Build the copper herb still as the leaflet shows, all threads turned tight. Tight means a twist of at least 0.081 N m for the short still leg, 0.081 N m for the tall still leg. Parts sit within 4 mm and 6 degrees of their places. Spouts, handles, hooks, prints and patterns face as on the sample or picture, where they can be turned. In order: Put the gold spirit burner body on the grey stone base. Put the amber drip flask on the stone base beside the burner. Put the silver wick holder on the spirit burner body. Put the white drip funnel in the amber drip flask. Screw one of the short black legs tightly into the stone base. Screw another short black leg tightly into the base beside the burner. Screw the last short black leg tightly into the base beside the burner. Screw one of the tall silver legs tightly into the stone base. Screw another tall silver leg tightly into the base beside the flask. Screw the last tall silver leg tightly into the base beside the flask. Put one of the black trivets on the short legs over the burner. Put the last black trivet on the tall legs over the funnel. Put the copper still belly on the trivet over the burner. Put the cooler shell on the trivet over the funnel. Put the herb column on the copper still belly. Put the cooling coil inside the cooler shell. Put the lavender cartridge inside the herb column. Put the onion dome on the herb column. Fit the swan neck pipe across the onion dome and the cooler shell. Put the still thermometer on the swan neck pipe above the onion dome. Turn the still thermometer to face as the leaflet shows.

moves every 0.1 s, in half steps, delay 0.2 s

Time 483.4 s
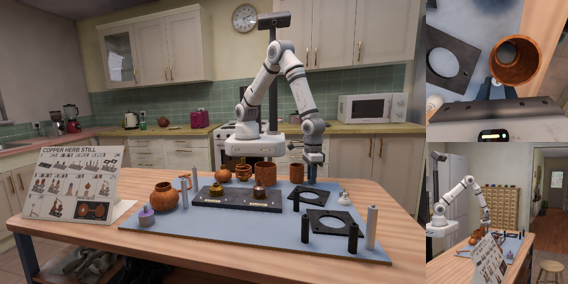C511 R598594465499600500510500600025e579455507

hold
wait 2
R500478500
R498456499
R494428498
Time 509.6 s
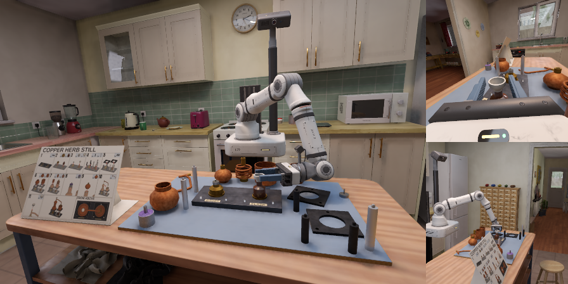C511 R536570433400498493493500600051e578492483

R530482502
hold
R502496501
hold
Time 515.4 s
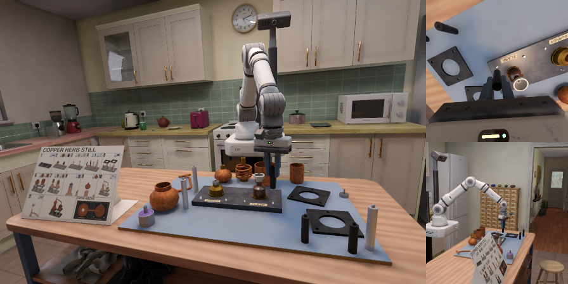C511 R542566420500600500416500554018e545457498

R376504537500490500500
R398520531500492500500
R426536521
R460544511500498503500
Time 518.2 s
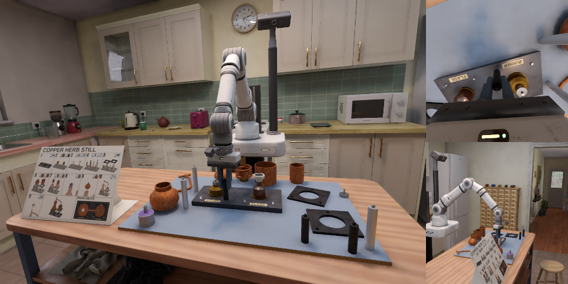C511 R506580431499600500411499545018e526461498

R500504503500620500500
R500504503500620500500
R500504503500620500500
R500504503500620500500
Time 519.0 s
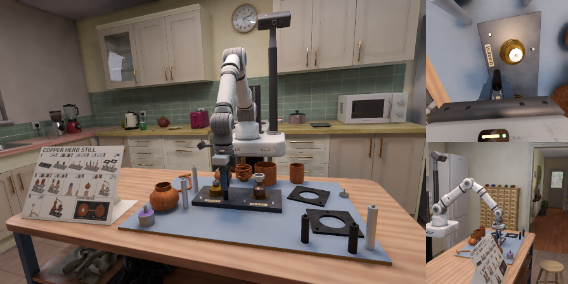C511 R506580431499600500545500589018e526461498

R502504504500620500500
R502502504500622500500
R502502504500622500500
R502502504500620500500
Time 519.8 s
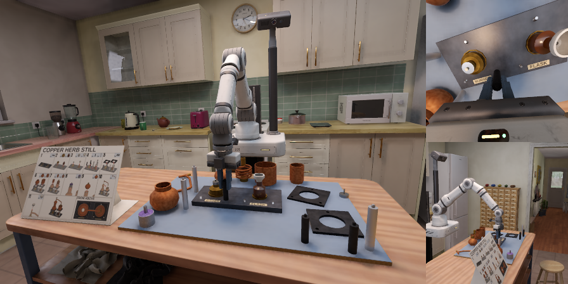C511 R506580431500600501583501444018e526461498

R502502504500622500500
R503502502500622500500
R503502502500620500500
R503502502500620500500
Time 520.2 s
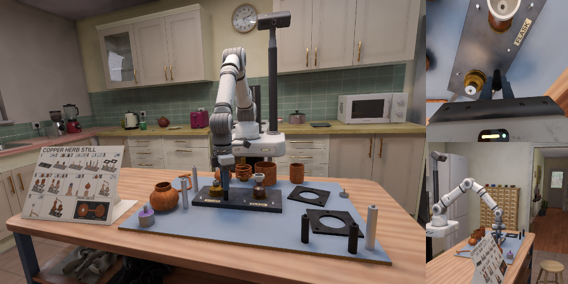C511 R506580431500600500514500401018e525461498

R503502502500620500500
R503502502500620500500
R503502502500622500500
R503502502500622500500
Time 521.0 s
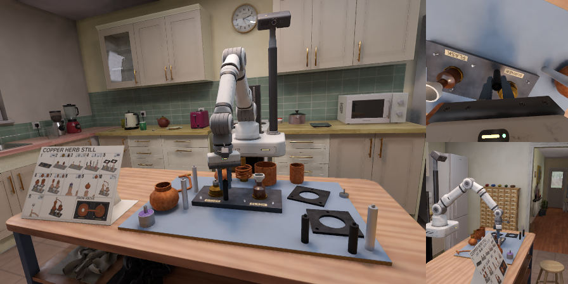C511 R506580431500600500400500497018e526461498

R502502501500502500500
hold
hold
R502502501500490500510
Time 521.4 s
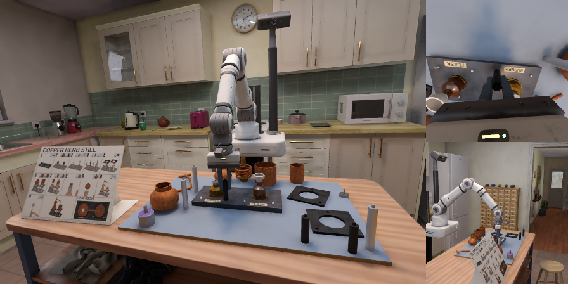C511 R506580431500600500401500510018e526461498

R502502501500474500507
R502502501500434500500
R502500501500398500500
R500500500500378500500
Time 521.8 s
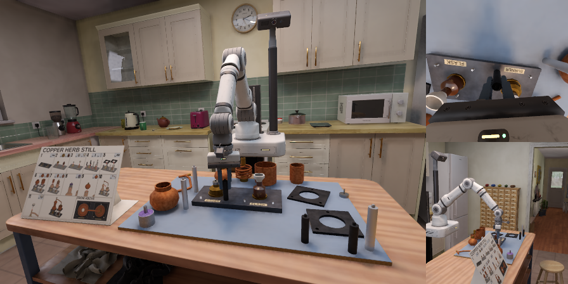C511 R506580431500600500400500503023e526461498

R500500500500374500500
R500500500500372500500
R499498502500372500500
R499498502500374500500
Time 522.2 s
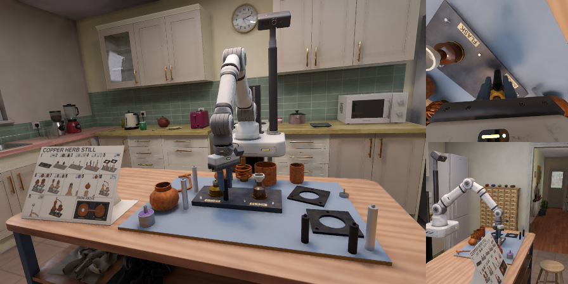C511 R506581431500600500428500431025e526461498

R500500500500374500500
R500500500500374500500
R500500500500372500500
R500498500500372500500
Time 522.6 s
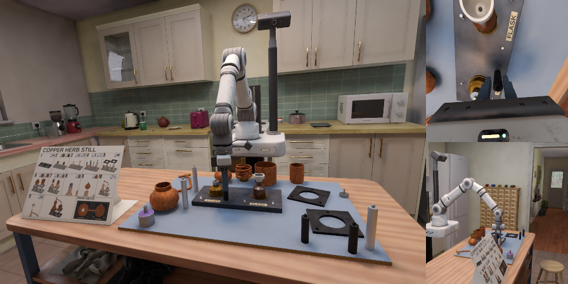C511 R506581431500600500509500400025e526461498

R500500500500374500500
R500500500500374500500
R500500500500374500500
R500498500500374500500
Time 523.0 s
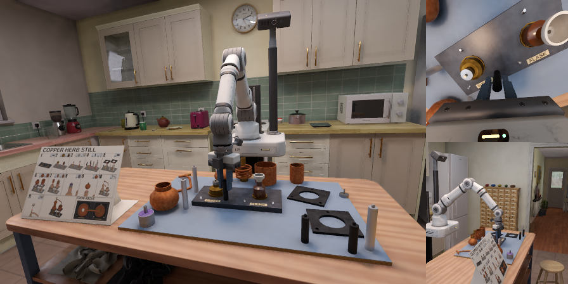C511 R506581431500600500584500445025e526461498

R502500501499372502500
R502500501499372502500
R500500500500374500500
R500498500500374500500
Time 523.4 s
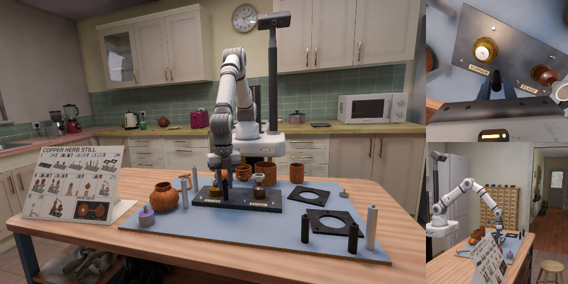C511 R506581431500600500595500531025e526461498

R499500502500374500500
R499500502500372500500
R500500500500372500500
R500500500500374500500
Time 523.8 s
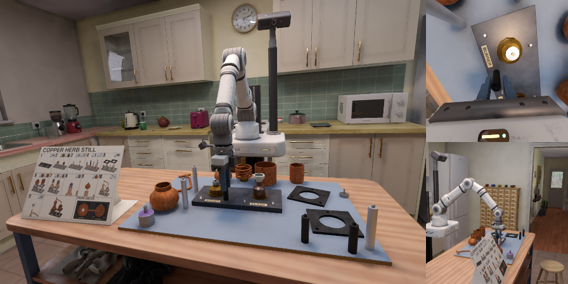C511 R506581431500600500535500594025e526461498

R500498500499374502500
R500498500499374502500
R500500500500382500500
R500500500500422500500
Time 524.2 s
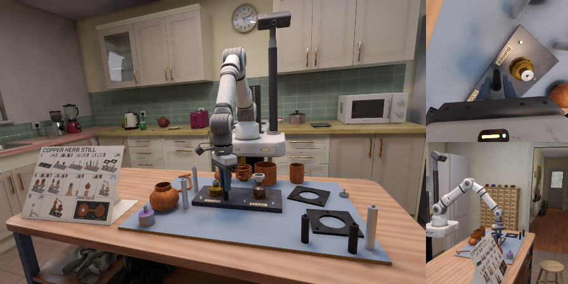C511 R506581431500600500448500585025e526461498

R500500500500468500500
hold
hold
R500500500500510500486
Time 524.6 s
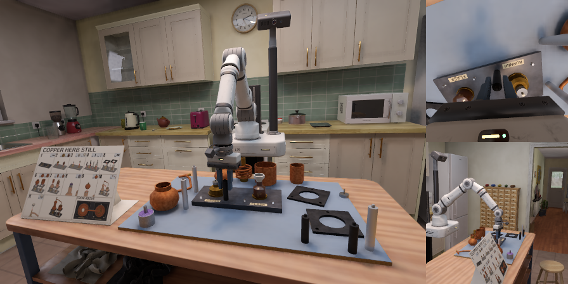C511 R506581431500600500410499544025e526461498

R499500502500526500500
R499500502500566500500
R502498501500602500500
R502498501500622500500
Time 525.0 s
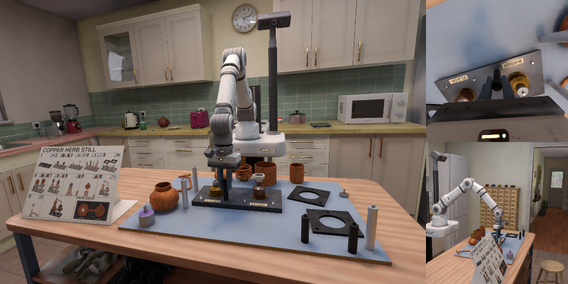C511 R506581431500600500414499551019e526461498

R500498503500626500500
R499498502500628500490
R500498503500628500500
R500498503500626500500
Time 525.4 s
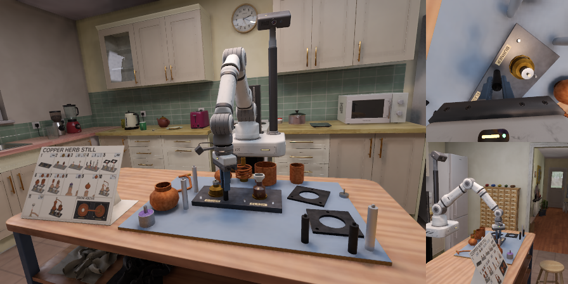C511 R506581431500600500475500597018e526461498

R500498503500626500500
R499498504500626500500
R499498504500628500500
R499498504500628500500
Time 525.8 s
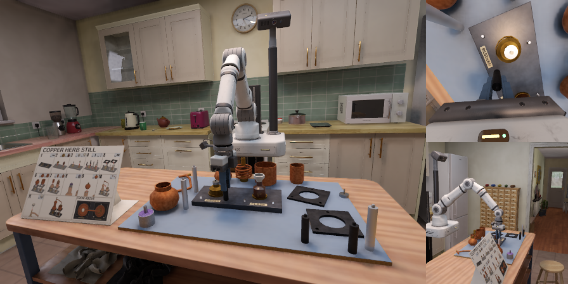C511 R506581431500600500560500580018e526461498

R501498506500628500500
R501498506500626500500
R501498506500626500500
R502498504500626500500
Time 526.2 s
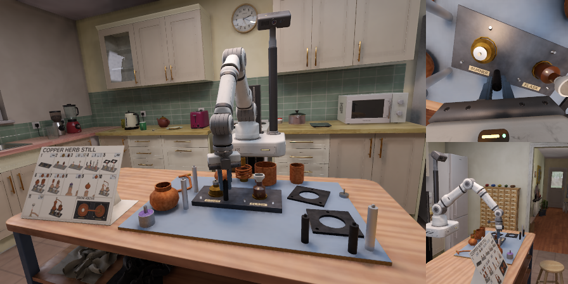C511 R506581431500600500600500502018e526461498

R502498504500628500500
R504498505500628500500
R504498505500626500500
R505498503500626500500
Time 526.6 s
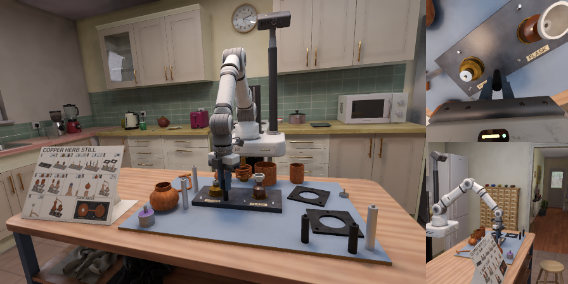C511 R506581431500600500564500423018e525461498

R505498503500628500500
R503498502500628500500
R503498502500626500500
R503498502500626500500
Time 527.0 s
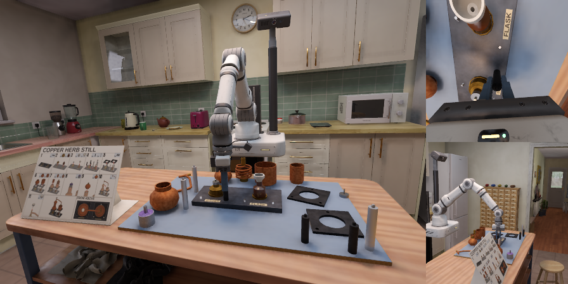C511 R506581431500600500479500402018e525461498

R503498502500626500500
R503498502500626500500
R502496501500620500500
R502496501500578500500
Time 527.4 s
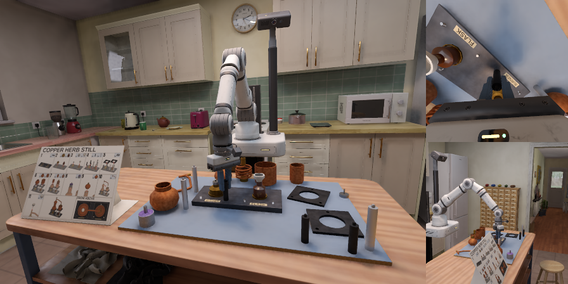C511 R506581431500600500411500455018e525461498

R502496501500532500500
hold
hold
R502496501500490500510
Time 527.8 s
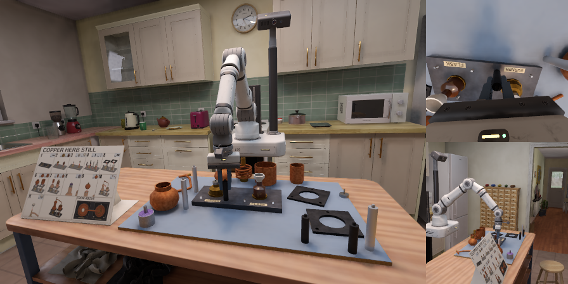C511 R506581431500600500401500510018e526461498

R502496501500474500507
R502496501500434500500
R500500500500398500500
R500502500500378500500
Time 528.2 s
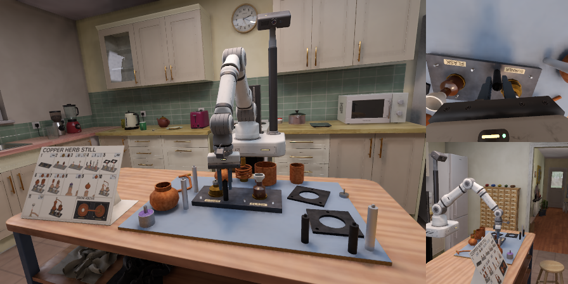C511 R506581431500600500400500503027e526461498

R500500500500374500500
R500500500500372500500
R500500500500372500500
R499500502500374500500
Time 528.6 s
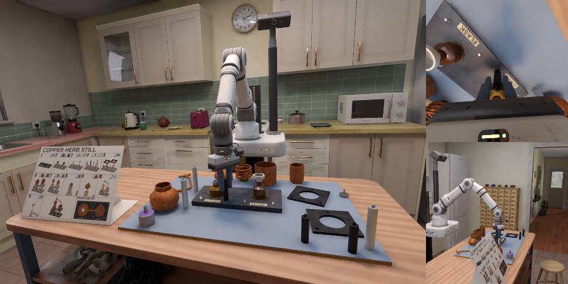C511 R506581431500600500428500431025e526461498

R499498502500374500500
R500498500500374500500
R500500500500374500500
R500500500500372500500
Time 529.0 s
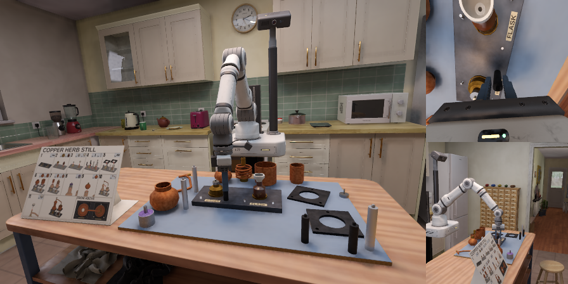C511 R506581431500600500509500400025e526461498

R500500500500372500500
R500500500500374500500
R502500501500374500500
R502498501499374502500
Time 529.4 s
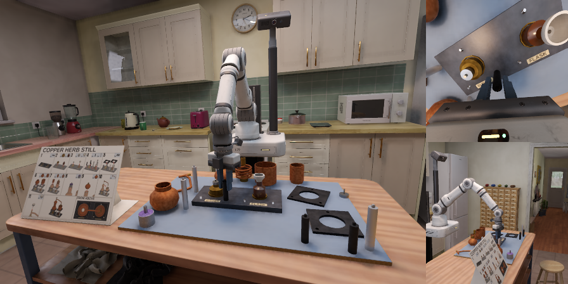C511 R506581431500600500584500446025e525461498

R500498500499372502500
R500500500502372501500
R500500500502374501500
R500500500500374500500
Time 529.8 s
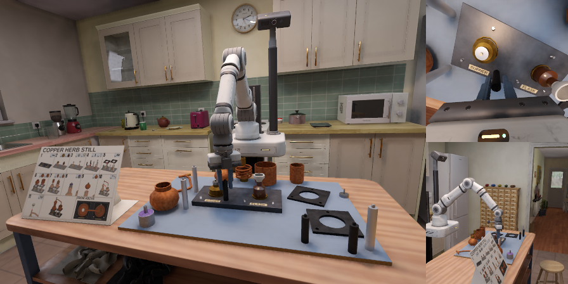C511 R506581431500600500595500531025e526461498

R499498502500374500500
R499500502500372500500
R500500500500372500500
R500500500500374500500
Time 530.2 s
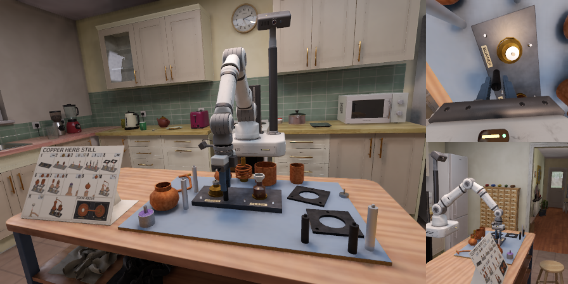C511 R506581431500600501535500594025e526461498

R500498500500374500500
R500500500500374500500
R500500500500382500500
R502500501500422500500
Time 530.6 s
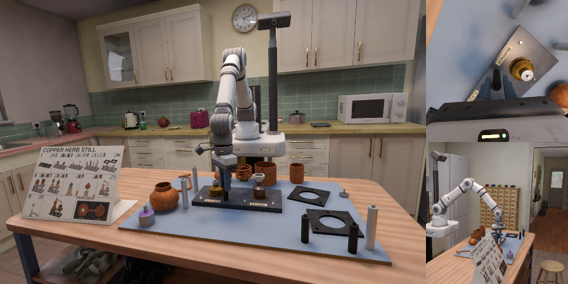C511 R506581431500600501458499591025e526461498

hold
hold
R500498500498500499500
hold
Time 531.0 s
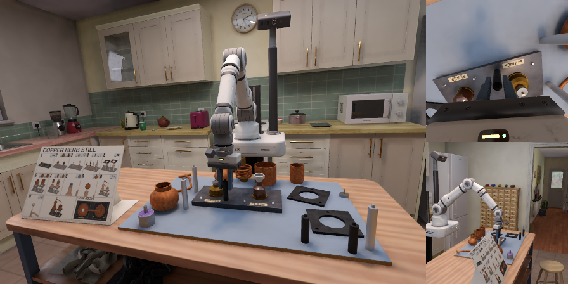C511 R506581431499600501410499544025e526461498

R499500502500500500500
hold
R500500500
R500498500500502500486
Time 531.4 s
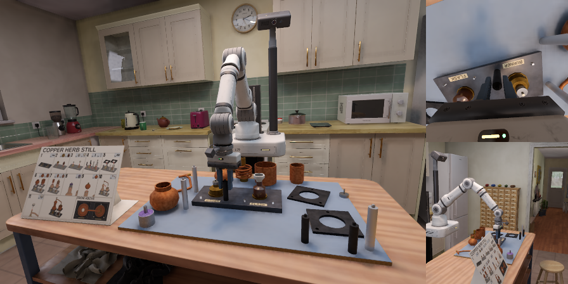C511 R506581431500600500410500544025e526461498

R500498500500510500500
R500500500500524500500
R500500500500560500500
R500500500500594500500
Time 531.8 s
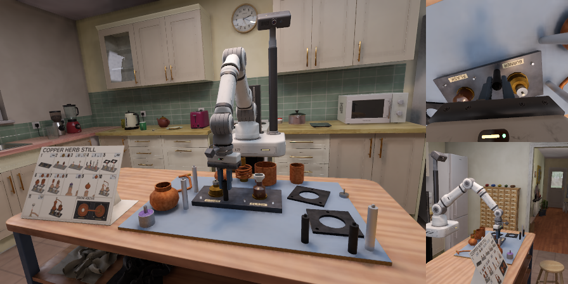C511 R506581431500600500411500546019e526461498

R500500500500612500500
R500500500500616500490
R499500502500616500500
R499500502500616500500
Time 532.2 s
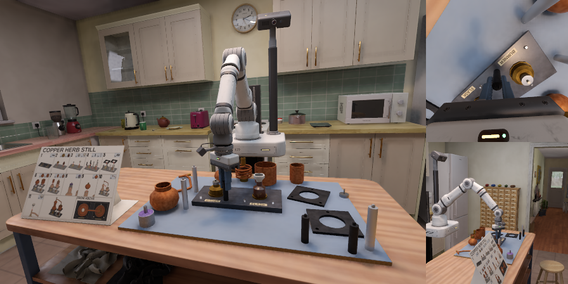C511 R506581431500600500450500587018e526461498

R499500502500616500500
R498500503500616500500
R499500504500616500500
R499500504500616500500
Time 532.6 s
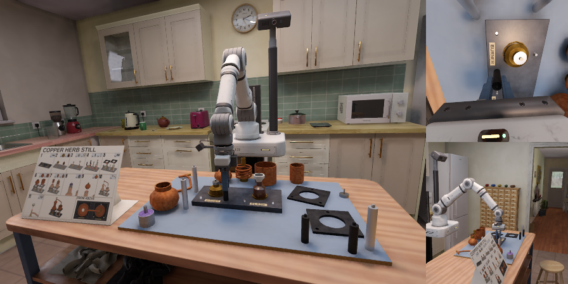C511 R506581431500600500530500595018e526461498

R499500504500616500500
R499500504500616500500
R501500506500616500500
R501500506500608500500
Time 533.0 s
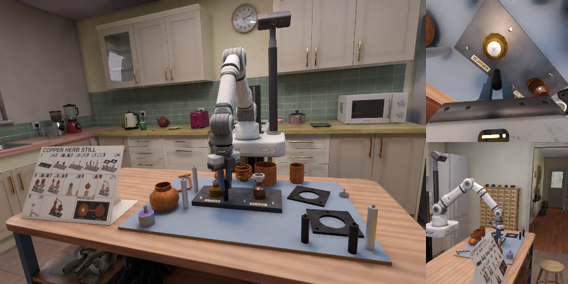C511 R506581430500600500585500552018e526461498

R501500506500570500500
R503498507500528500500
hold
R503498507500500500500
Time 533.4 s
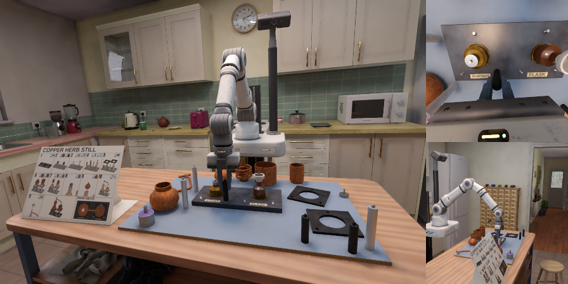C511 R506581430500600500597500475018e526461498

R503498507500508500500
R503498507500546500500
R503498507500588500500
R503498507500612500500
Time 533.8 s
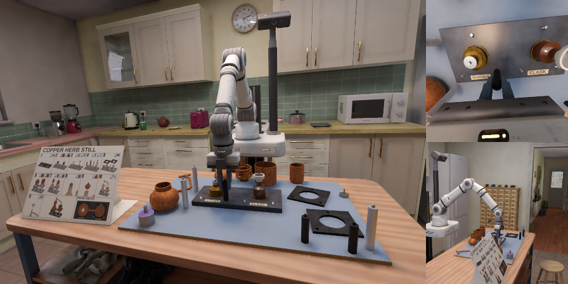C511 R506581430500600500595500470018e526461498

R504498505500618500500
R504498505500620500500
R504498505500620500500
R505498503500620500500
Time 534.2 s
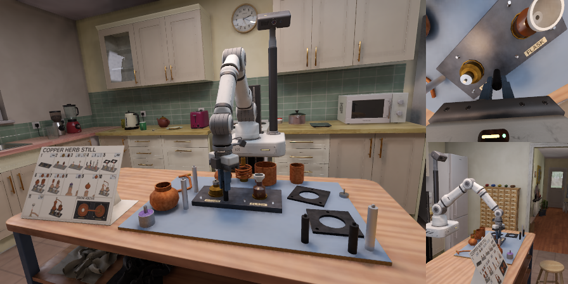C511 R506581431499600500553500415018e525461498

R505498503500620500500
R505498503498620499500
R506498502498620499500
R504498501500618500500
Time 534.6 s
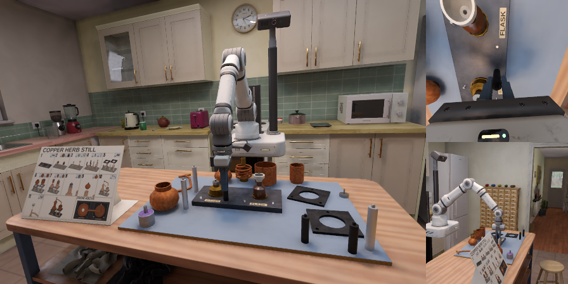C511 R506581431499600500471500404018e525461498

R504498501498618499500
R504498501498620499500
R503498500500612500500
R503498500500572500500
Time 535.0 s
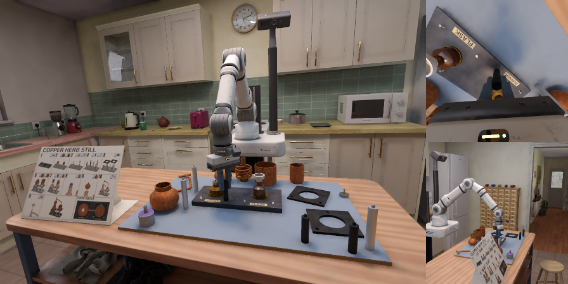C511 R506581431499600501409500458018e525461498

hold
R501498498500506500500
hold
hold
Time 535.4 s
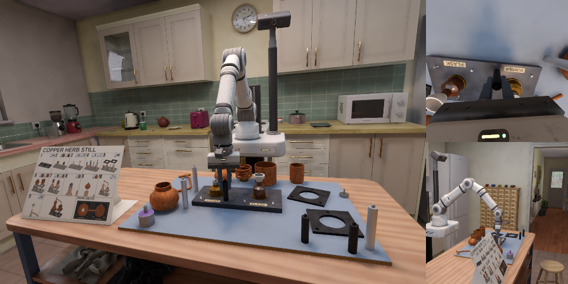C511 R506581431500600501400500510018e526461498

R501498498500488500510
R501498498500472500507
R501498498500434500500
R500500503500398500500
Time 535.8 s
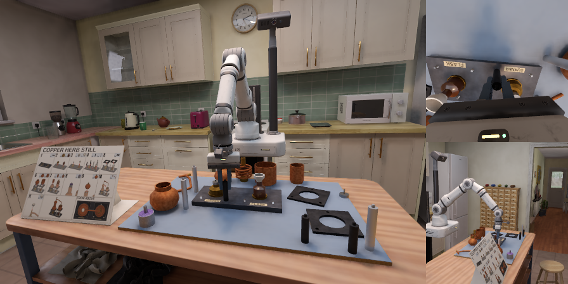C511 R506581431500600501400500508019e526461498

R500500503500378500500
R500500500500374500500
R500498500500374500500
R500500500500374500500
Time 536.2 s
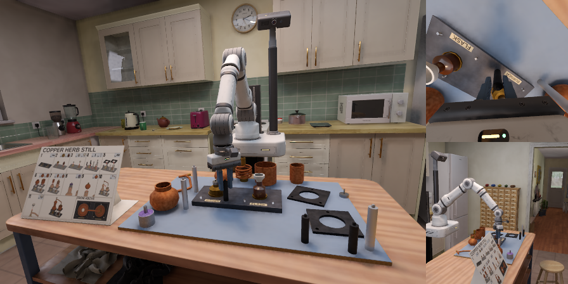C511 R506581431499600501414500448025e526461498

R499500502500374500500
R500500500500372500500
R500498500500372500500
R500498500500374500500
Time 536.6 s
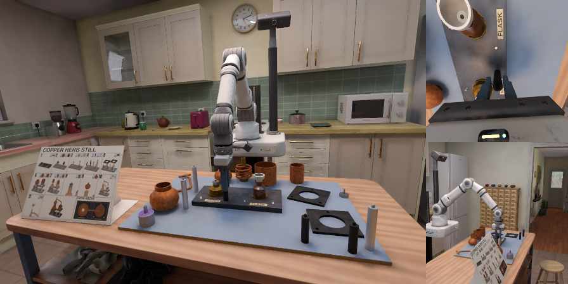C511 R506581431499600500487500401025e526461498

R500500500500374500500
R500500500500374500500
R500500500502372501500
R499498502502372501500
